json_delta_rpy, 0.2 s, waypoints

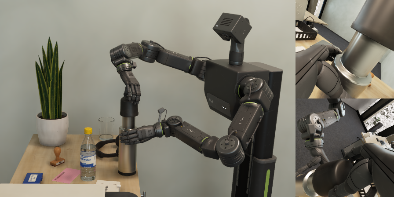R 549 -9 333, 12 4 -99, -28 96 1, 66, tips 13 0 105, 18 77 106, 3 80 105, -11 76 102, -23 76 91. L 557 -5 184, 55 -76 -34, -82 -56 -6, 81, tips 13 22 97, 17 -100 98, 3 -101 99, -11 -101 96, -23 -97 79. Camera 1202 1673 851, -38 -88 -27, -92 39 4

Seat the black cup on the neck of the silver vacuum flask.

{"right": {"position": {"x": -0.5, "y": -0.1, "z": -6.7}, "grip": 0.64, "thumb": {"thumb_x": 1.0, "thumb_y": 46.0, "thumb_z": -8.0}, "index": {"index_x": -1.5, "index_y": -29.4, "index_z": -3.0}, "middle": {"middle_x": 0.7, "middle_y": -14.8, "middle_z": -1.0}, "ring": {"ring_x": 0.0, "ring_y": -7.4, "ring_z": 0.0}, "little": {"little_x": 0.0, "little_y": 0.9, "little_z": 0.0}}, "left": {"position": {"x": 3.6, "y": -3.6, "z": -1.7}, "rotation": {"roll": 0.0, "pitch": 0.0, "yaw": 0.1}, "thumb": {"thumb_x": 0.1, "thumb_y": 0.2, "thumb_z": -0.8}, "index": {"index_x": -0.1, "index_y": -0.2, "index_z": -0.1}, "middle": {"middle_x": 0.0, "middle_y": -0.4, "middle_z": -0.1}, "ring": {"ring_x": -0.1, "ring_y": 0.0, "ring_z": 0.1}, "little": {"little_x": -0.7, "little_y": -1.1, "little_z": -1.1}}}
